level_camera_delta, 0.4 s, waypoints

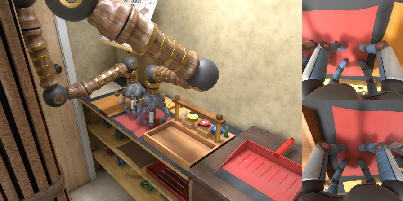R -28 710 1140, -5 100 7, 11 -6 99, 64, tips 0 -42 179, 41 0 179, 0 41 179, -42 0 179. L -120 711 1257, 5 100 -7, -99 5 11, 64, tips 0 42 179, 41 0 178, 0 -41 179, -42 0 178. Base. Camera 1531, -2 46 89, 100 5 0

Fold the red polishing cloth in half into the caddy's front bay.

R502502498500500500486t500508500i493500500m500492500r506500500 L499502502500499499492t500500500i495500500m500507500r505500500 B500500500
